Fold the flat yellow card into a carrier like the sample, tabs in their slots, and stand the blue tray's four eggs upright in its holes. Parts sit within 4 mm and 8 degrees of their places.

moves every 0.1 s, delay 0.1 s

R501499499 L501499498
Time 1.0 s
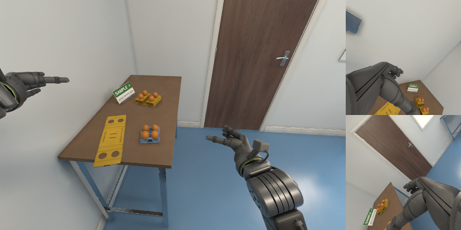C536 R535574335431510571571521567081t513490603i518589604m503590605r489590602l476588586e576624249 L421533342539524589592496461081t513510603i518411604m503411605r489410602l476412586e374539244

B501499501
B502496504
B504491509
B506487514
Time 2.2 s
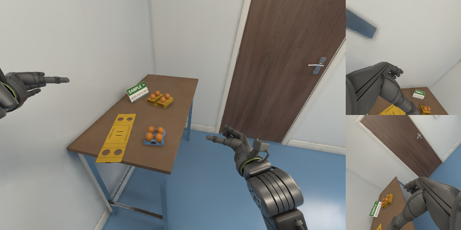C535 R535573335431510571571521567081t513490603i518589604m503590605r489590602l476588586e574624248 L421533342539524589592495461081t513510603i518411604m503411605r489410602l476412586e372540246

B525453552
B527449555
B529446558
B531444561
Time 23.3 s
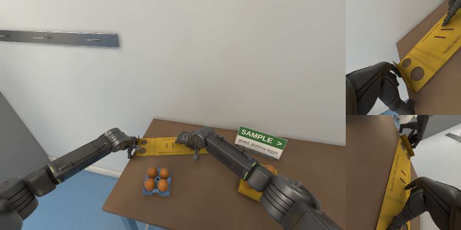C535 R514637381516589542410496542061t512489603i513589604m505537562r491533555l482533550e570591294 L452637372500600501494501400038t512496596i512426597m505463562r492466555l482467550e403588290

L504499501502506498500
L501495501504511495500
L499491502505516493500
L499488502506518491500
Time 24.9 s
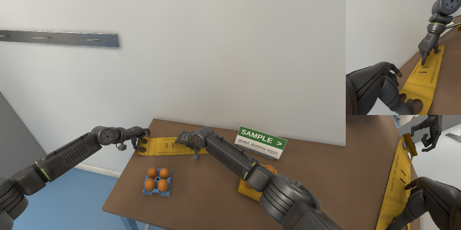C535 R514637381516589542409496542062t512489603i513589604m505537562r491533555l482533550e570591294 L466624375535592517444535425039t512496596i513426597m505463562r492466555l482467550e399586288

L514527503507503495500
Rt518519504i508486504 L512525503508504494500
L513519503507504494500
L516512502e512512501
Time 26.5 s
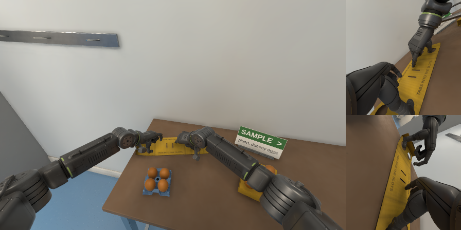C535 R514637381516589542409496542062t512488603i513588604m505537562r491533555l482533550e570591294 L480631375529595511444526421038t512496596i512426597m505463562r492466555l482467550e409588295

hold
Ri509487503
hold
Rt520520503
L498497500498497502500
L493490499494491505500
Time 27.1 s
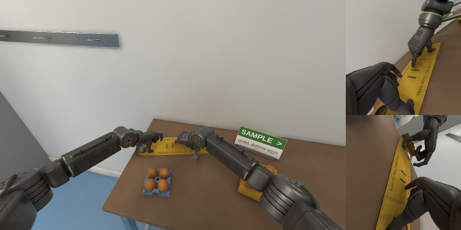C535 R514637381516589542410496542062t512488603i513589604m505537562r491533555l482533550e570591294 L481631375528595510445525420038t512496596i512426597m505463562r492466555l482467550e409588295

L487483498491485508500
L482480498489481509500
L473482498490479510500
L461489498492478510500
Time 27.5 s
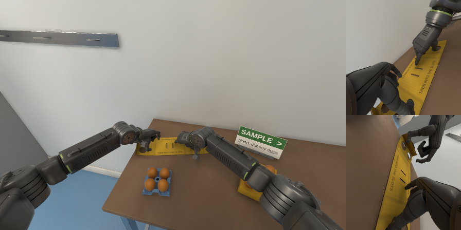C535 R514637381516589542410496542062t512488603i513589604m505537562r491533555l482533550e570591294 L477626374521598505454514412038t512496596i512426597m505463562r492466555l482467550e408585296

Ri508486504 L450494497495478511500
L443498497496478511500
Rt519520503 L445500497497479510500
L451501498498482508500e483490490
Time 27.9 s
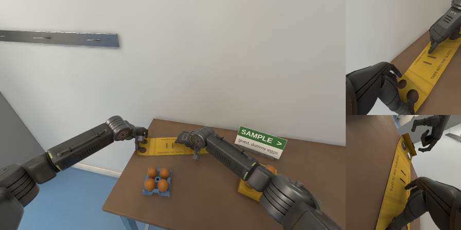C535 R514637381516589542410496542062t512489603i513589604m505537562r491533555l482533550e570591294 L463623372509600502477504403038t512496596i512426597m505463562r492466555l482467550e403581294

L464502499498487506500
L479501500499493504500
hold
Rt518520503
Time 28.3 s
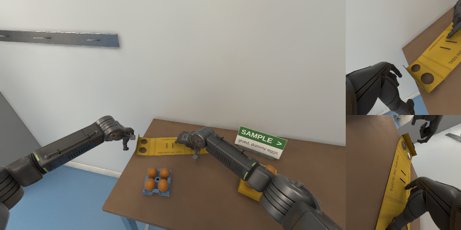C535 R514637382516589542410496542062t512489603i513589604m505537562r491533555l482533550e570591294 L450623372501600501493501400038t512496596i512426597m505463562r492466555l482467550e398579291

hold
Rt518519503
L501504501
Rt517519503 L501513501501503499500
Rt517518503i507487503 L502524502502507497500
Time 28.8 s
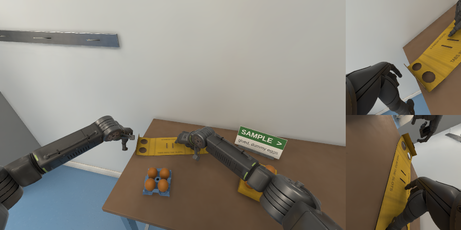C535 R514637381516589542410496542062t512488603i513589604m505537562r491533555l482533550e570591294 L448624371500600500494500400038t512496596i512426597m505463562r492466555l482467550e398579291

L502531502503509496500
L503531502504509496500
Rt517517504 L505524501503506497500
Rt516517504 L508515501
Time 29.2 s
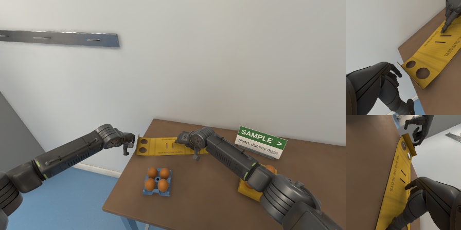C535 R514637381516589542409496542062t512488603i513588604m505537562r491533555l482533550e570591294 L449632372504600504485504401038t512496596i512426597m505463562r492466555l482467550e398582289

L508508502
L508506502500501500500
L507504502
Rt516516504 L506503501500501500500
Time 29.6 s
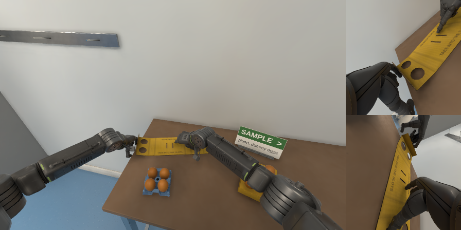C535 R514637381515589542409496542061t512489603i513589604m505537562r491533555l482533550e570591294 L452635372505600505483506402038t512496596i512426597m505463562r492466555l482467550e399584289

L505499501502505497500
L503495502504511494500
Ri508487504 L503490502506517491500i502499500
L504487503508521490500
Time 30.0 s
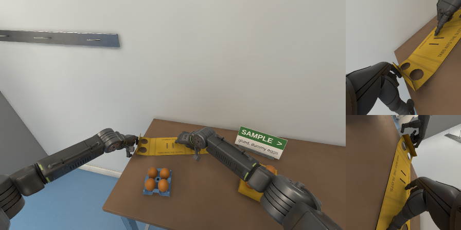C535 R515637381515589543409495542062t512488602i512588604m505537562r491533555l482533550e571591294 L453634372509599507477509403038t512496596i511426597m505463562r492466555l482467550e399584288

L507484503509522489500
Rt517516503 L510482504509522489500
L514480505508522490500i503500501
L519479506507521492500i503500501
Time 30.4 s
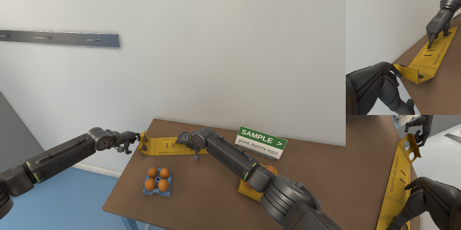C535 R514637381515589543409495542062t512488603i513588604m505537562r491533555l482533550e571591294 L455629373523597513457522413039t512496596i511425596m505463562r492466555l482467550e395581286

Rt518516503 L525481506506516493500
L529487505506510494500
Rt518517503 L527497504505505495500e509504507
L525507503505503496500
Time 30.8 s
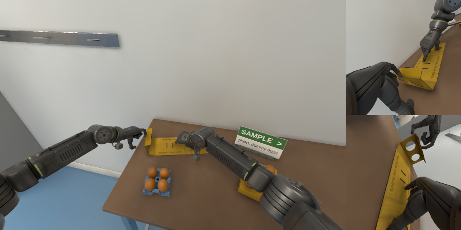C535 R514637381516589542409496542062t512488603i513588604m505537562r491533555l482533550e570591294 L463623374533593515445532423038t512496596i514426597m505463562r492466555l482467550e397581288

L519517503505503496500i499500500
Rt519517503 L517525503506503496500
Rt519518503 L514527503507503495500t501499500
L513526503508503494500i499500500
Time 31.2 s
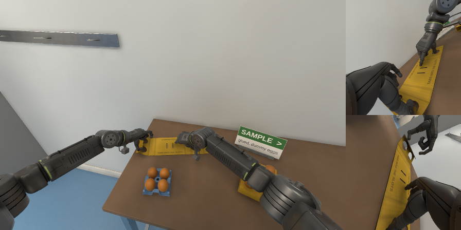C535 R514637381516589542409496542062t512488603i513588604m505537562r491533555l482533550e570591294 L469627375537591519443539427039t512496596i513426597m505463562r492466555l482467550e400584289

L513519503507503494500t501500500
L516513503
L515505502500500500500
Rt519519503 L512500501495497504500
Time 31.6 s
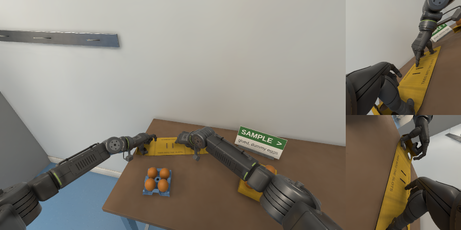C535 R514637381516589542409496542062t512488603i513588604m505537562r491533555l482533550e570591294 L474633376543587524444547432038t513495596i513426597m505463562r492466555l482467550e404592288

Ri509487503 L509497500491496507500t500501500
L507495500490495508500e499476515
L506495501491496507500e501481513
Rt518518503 L506496501493497506500
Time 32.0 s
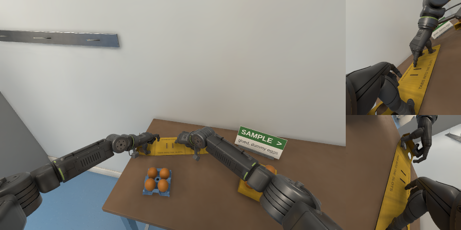C535 R514637381516589542409496542062t512488603i513588604m505537562r491533555l482533550e570591294 L477632375536592518444536426039t513496596i513426597m505463562r492466555l482467550e405587292

L507498501494498504500
Rt517517504 L509499501494498504500
L508500502495498504500
Rt517516503 L508501501496499503500
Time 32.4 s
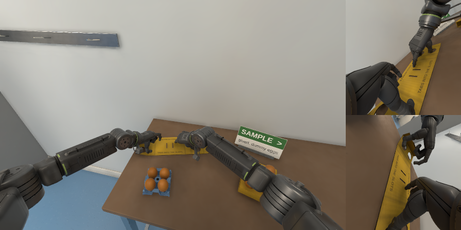C535 R514636381516589542409496542062t512488603i513588604m505537562r491533555l482533550e570591294 L479631375531594512444528422039t513496596i513426597m505463562r492466555l482467550e406583295

L505501501497499502500
hold
hold
L500501501
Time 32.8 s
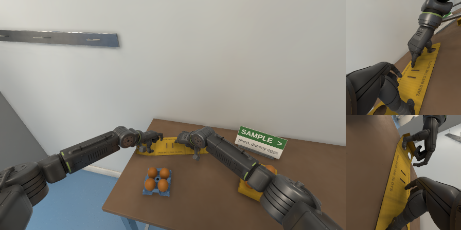C535 R514636381516589542409496542062t512488603i513588604m505537562r491533555l482533550e570591294 L481631375528595510445525420039t513496596i513426597m505463562r492466555l482467550e408583297

Rt517517503
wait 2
Ri508487503
hold
Rt517516503
Ri508487504
hold
Rt516515503
hold
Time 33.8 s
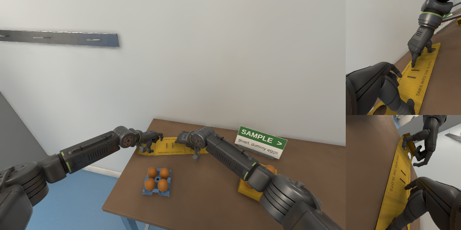C535 R514636381516589542409496542062t512488603i513588604m505537562r491533555l482533550e570591294 L481631375528595510444525421039t513496596i513426597m505463562r492466555l482467550e408583297

Rt516514503 L498497501498498502500
L493489500494492505500
Rt515514503 L488481499491485508500
L482476498490481509500
Rt515513503 L474478498491479510500
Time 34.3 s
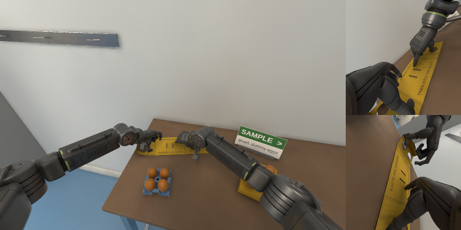C535 R514636381516589542409496542062t512488603i513588604m505537562r491533555l482533550e570591294 L479628374524597507449518416039t513496596i513426597m505463562r492466555l482467550e407581297

L462485497493478510500
Rt514513503 L451492497494478511500
Rt514512503 L444498497496478511500
L444500498497479510500
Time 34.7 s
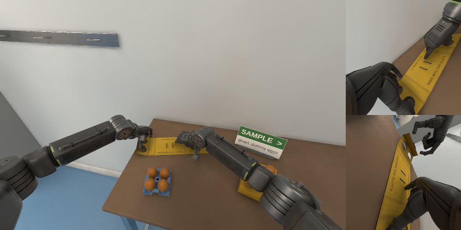C535 R514636381516589542410496542062t512488603i513588604m505537562r491533555l482533550e570591294 L468622373512599502470506405039t513496596i513426597m505463562r492466555l482467550e403577296

L451501498498482508500
Rt514512503 L463501499498486506500e488492492
Rt513512503 L479501499
hold
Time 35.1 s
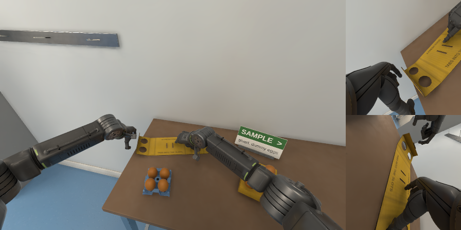C535 R514636381515589543410495542062t512488602i513588604m505537562r491533555l482533550e570591294 L451622372502600501491501400039t513496596i513426597m505463562r492466555l482467550e398574292

L497501501
hold
hold
Rt513512503 L502513502502505498500
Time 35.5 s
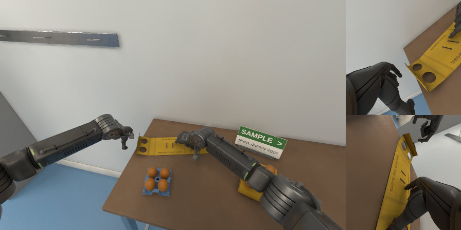C535 R514636381515589543410495543062t511487602i513588604m505537562r491533555l482533550e570591294 L448622371501600501494501400039t513496596i513426597m505463562r492466555l482467550e397573292

Rt512512503i507488503 L503524502504510496500
L503533502505513494500
L503532502505513494500
Ri508488503 L505524502504510495500
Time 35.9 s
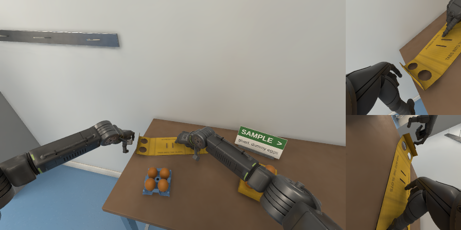C535 R514636381515589543410495543062t511487602i512587604m505537562r491533555l482533550e570591294 L449628372505600504484505401039t513496596i513426597m505463562r492466555l482467550e396576290

Rt512513503 L508515501
L509509501
L508506501
Rt511513503 L507505502
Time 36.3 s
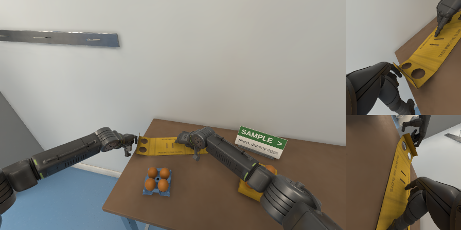C535 R514637381515589543410495543062t511487602i512588604m505537562r491533555l482533550e570591294 L452633372509599507477508403039t513496596i513426597m505463562r492466555l482467550e396578289

L507503502500501500500
L506496503503507497500
Rt510512503 L506490503505514494500
L508484504507520491500i502499500
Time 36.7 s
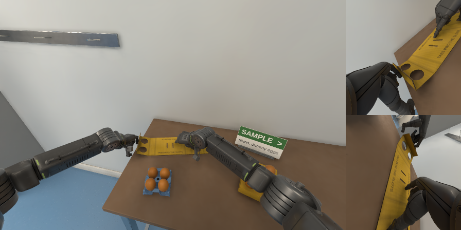C535 R514637381516589543410495543062t510488602i512588604m505537562r491533555l482533550e571591294 L453633373511599508474511404038t513496596i511427597m505463562r492466555l482467550e397579289

L511482504508522489500
Ri509488503 L515481506508523489500
L519480506508523490500i502499501
Rt510512503 L524482506508519492500i502499501
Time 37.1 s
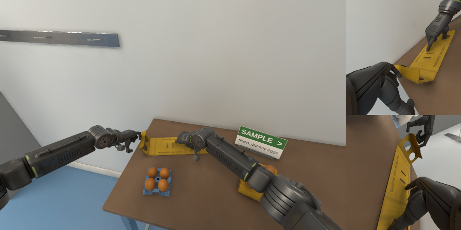C535 R514637381516589543410495543062t510488602i512588604m505537562r491533555l482533550e571591294 L457627374524596512454522414039t513496596i512426596m505463562r492466555l482467550e395576288

L527485505508513493500i502499501
L527496504507508494500
L524506503505504495500e509508505
Ri510487503 L519518503505503496500
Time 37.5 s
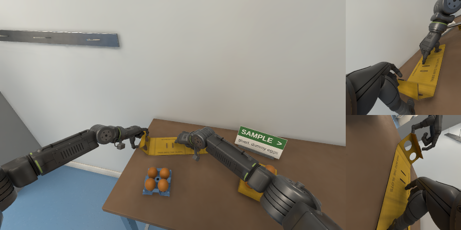C535 R514637381516589542410495543062t510488602i512588604m505537562r491533555l482533550e570591294 L465622375533593516444534424039t512496596i514425597m505463562r492466555l482467550e397577290

L517525503505503495500i499501499
Rt509512503 L515528503507503494500t501499500
L513527503507504494500
Ri509487504 L514520503507503494500i499500500
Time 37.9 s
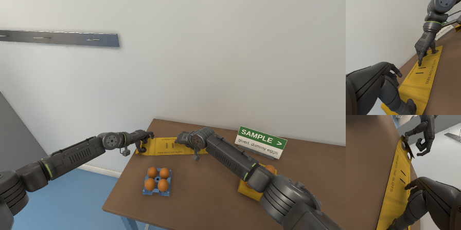C535 R514637381516589542410495543062t510488602i513588604m505537562r491533555l482533550e570591294 L470629375539590521444541429038t513495596i513426596m505463562r492466555l482467550e400583290

L516513503505502496500
L515505502500500500500
L512500501495497504500
L509497501491496507500e499467519
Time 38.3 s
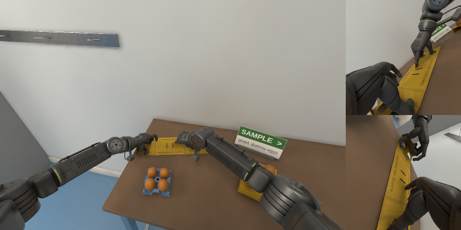C535 R514637381516589542410495543062t510488602i513588604m505537562r491533555l482533550e570591294 L475633376542587523443546431038t513495596i512426596m505463562r492466555l482467550e404590290

L507495501490495508500
Rt508512503 L506495501491496507500
L506497501493497506500
L508498501494498505500
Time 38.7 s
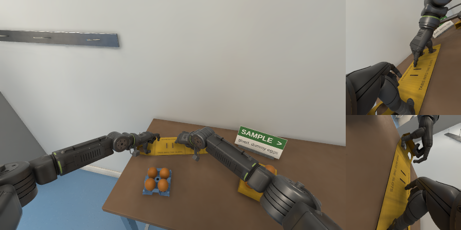C535 R514637381516589542410495543062t510488602i513588604m505537562r491533555l482533550e570591294 L477631375534592516444534425038t513495596i512426596m505463562r492466555l482467550e404580296

Ri510487503 L509499502494498504500
L509500502495498504500
L507500502496498503500
L505501501497499502500
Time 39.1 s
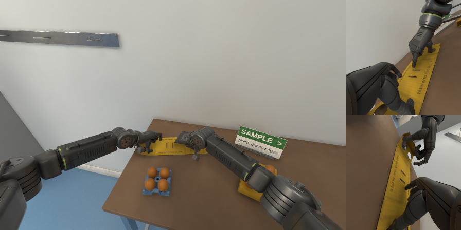C535 R514637381516589542410495543062t510488602i513588604m505537562r491533555l482533550e570591294 L480631375530595511444527422038t513495596i512426596m505463562r492466555l482467550e406578298

hold
hold
L500501502
hold
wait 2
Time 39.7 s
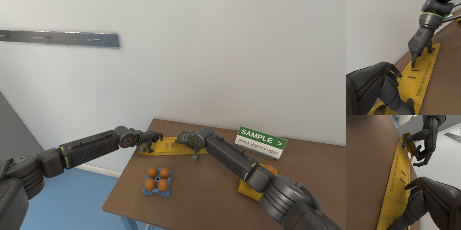C535 R514637381515589542410495543062t510488602i513588604m505537562r491533555l482533550e570591294 L481630375528595510444525421038t513495596i512426596m505463562r492466555l482467550e407578299

hold
hold
hold
Rt507512503
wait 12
L495492500496494504500
L490483499492488507500
L484476499490482509500
L479476498489480510500
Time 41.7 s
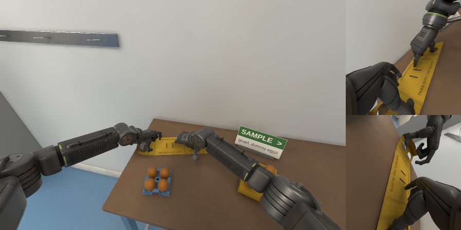C535 R514637381515589542410495543062t510488602i513588604m505537562r491533555l482533550e570591294 L479627374524597507449518416038t513495596i512426596m505463562r492466555l482467550e407576299

L467482498491478510500
L455489498493478511500
L446496497496477511500
L443499498497478510500e480488487
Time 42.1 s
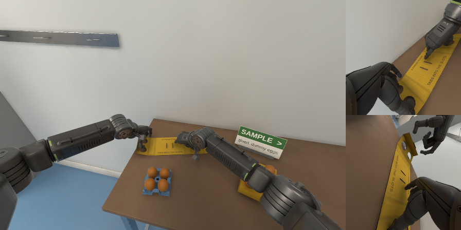C535 R514637381515589542410495543062t510488602i513588604m505537562r491533555l482533550e570591294 L467621373512599502470505405038t513495596i512426596m505463562r492466555l482467550e403571298

L448501498497480509500
L457501499498484508500
L472502499498490505500
hold
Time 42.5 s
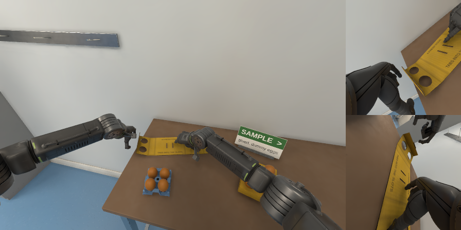C535 R514637381515589542410495543062t510488602i513588604m505537562r491533555l482533550e570591294 L451621372502600501491501400038t513495596i512426596m505463562r492466555l482467550e397568294

hold
hold
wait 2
L502513502502506498500
L503524503504511495500
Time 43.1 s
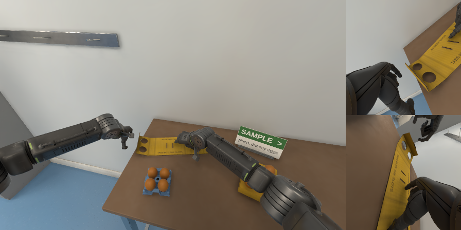C535 R514637381515589542410495543062t510488602i513588604m505537562r491533555l482533550e570591294 L448621371500600500494500400038t513495596i512426596m505463562r492466555l482467550e396568293

L503532502506515493500
L503532502506515492500
L505525502505511494500
L507516502
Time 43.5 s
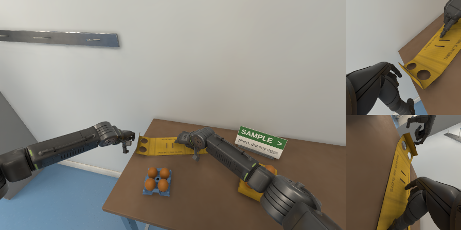C535 R514637381515589542410495543062t510488602i513588604m505537562r491533555l482533550e570591294 L450629372507600505480506402038t513495596i512426596m505463562r492466555l482467550e395571291

L508509502
L508506502500501500500
L507505502
L507503502500501500500
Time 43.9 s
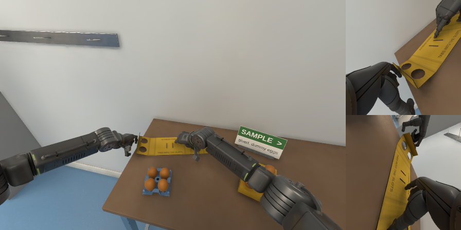C535 R514637381515589542410495543062t510488602i513588604m505537562r491533555l482533550e570591294 L452633372510599507475510404038t513495596i512426596m505463562r492466555l482467550e396573291

L506498502503507497500
L506492503505514493500i501499501
L508486503507520491500i502499501
L511483504508522489500
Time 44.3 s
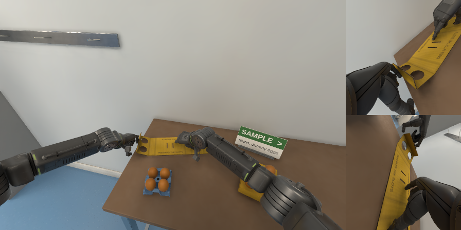C535 R515637381515589543410495543062t509488602i513588604m505537562r491533555l482533550e571592294 L453632373513599509470513405037t513495596i511427596m505463562r492466555l482467550e396573291

L515481505508523490500i502499501
Rt508512503 L519481506507523491500
L524482506507518492500
L528486505507511493500i502499501
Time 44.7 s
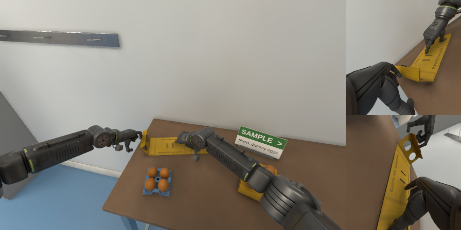C535 R514637381515589543410495543062t509488602i513588604m505537562r491533555l482533550e571591294 L457626374527596513450525417038t513495596i512426597m505463562r492466555l482467550e394571290

L527496504506506495500e508504506
L525506503505503496500
L520517503505503496500
L517524503506503495500
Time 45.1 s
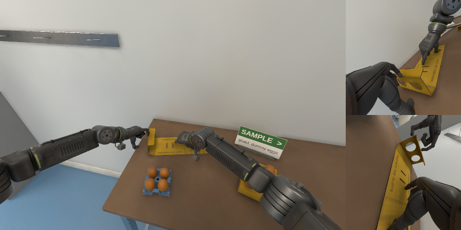C535 R514637381515589542410495543062t510488602i513588604m505537562r491533555l482533550e570591294 L466623375534593517444534425038t513495596i513426597m505463562r492466555l482467550e397573292

L514527503507503495500
L512527503507503494500i500501499
L513522503506503495500
L515515503504503496500
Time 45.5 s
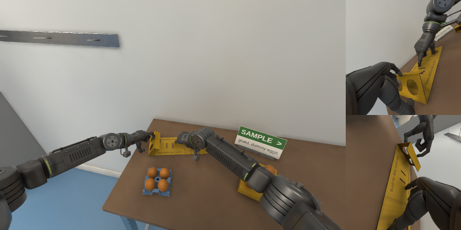C535 R514637381516589542410495543061t509489602i513588604m505537562r491533555l482533550e570592294 L471630376540589522443543430040t513495596i515423597m505463562r492466555l482467550e400582292

L515506503500500500500i499502500
L513501501495497504500
Rt509512503 L511497501491495507500i499501501e502453525
L510496501489495508500e504453524
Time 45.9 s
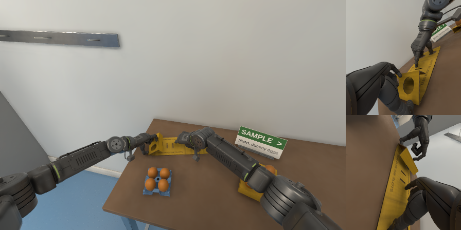C535 R515637382516589543410495543061t509488602i513588604m505537562r491533555l482533550e571592294 L475633376542588523443545431039t510497596i513427596m505463562r492466555l482467550e404585293

L509496501491496507500e506465519
L509497502492497506500t507497500i500499500e507480512
L510498502494497505500t508497500
L511499502494497504500t511497500
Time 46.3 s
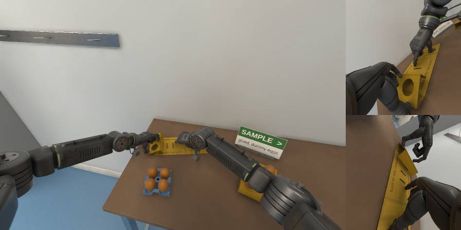C535 R514637381515589543410495543061t509488602i513588604m505537562r491533555l482533550e571592294 L477631375533593516443533425039t505497596i513427597m505463562r492466555l482467550e405573299

L512501502494497503500t513497500i500499500
L511502502495498502500t514496500
L509504502t515496500
L507506502t516497500
